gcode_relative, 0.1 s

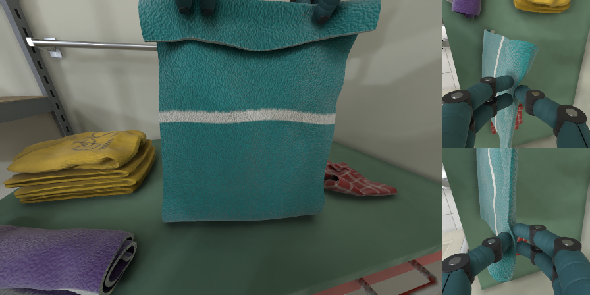R 417 -107 1151, 28 4 -96, 94 17 28, 1, tips 0 -13 146, 12 5 146, -12 5 146. L 398 26 1153, 28 2 -96, 95 14 28, 1, tips 0 7 145, 12 -11 146, -12 -11 146. Base. Head 0 24. Camera 201 0 1073, 91 0 -41, 0 -100 0

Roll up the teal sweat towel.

T1 G91 G1 X7.5 Y0.9 Z-3.3 A0.0 B0.0 C0.0 S0.0
T2 G91 G1 X7.6 Y1.3 Z-3.5 A0.0 B0.0 C0.0 S0.0
